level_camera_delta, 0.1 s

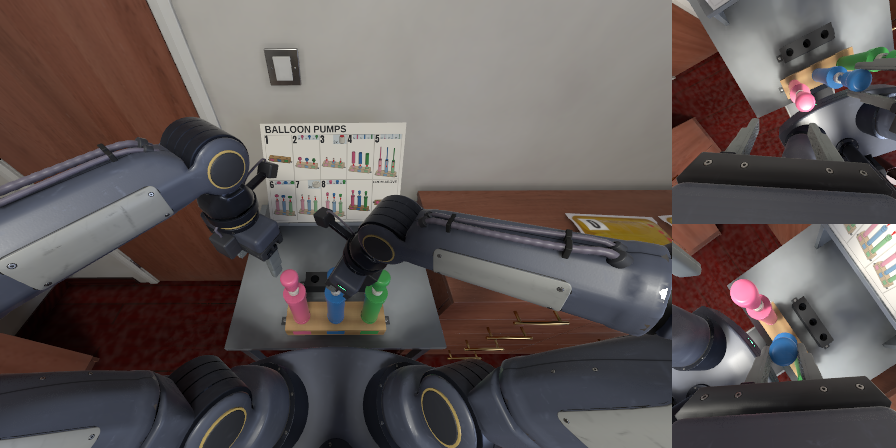R 5 450 223, -30 94 16, 49 0 87, 36. L -142 381 224, 0 100 0, 87 0 -49, 70. Base. Camera 743, 0 78 63, 100 0 0

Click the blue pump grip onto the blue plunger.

R501511500500500500490 L500500500500500500500 B500500500
